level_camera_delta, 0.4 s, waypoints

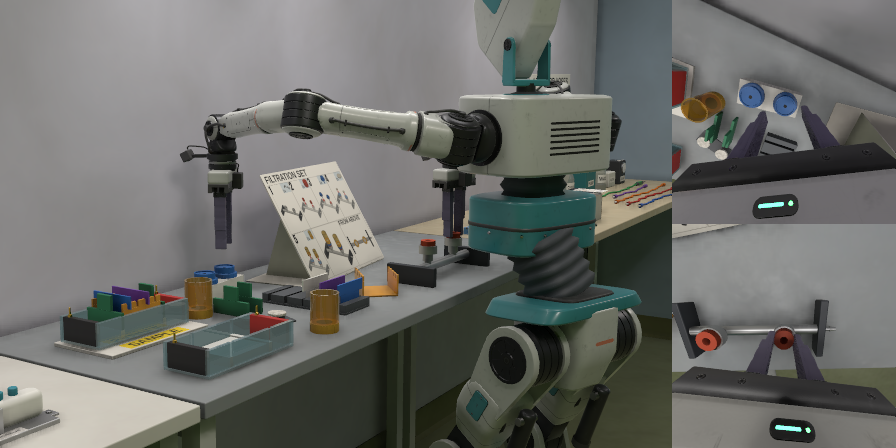R 306 400 2436, 0 100 0, 68 0 73, 34. L -256 374 2134, 0 100 0, 5 0 100, 64. Base. Camera 1281, 0 15 99, 100 0 0

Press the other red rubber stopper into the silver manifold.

R499513500500500500466 L500500500 B500500500
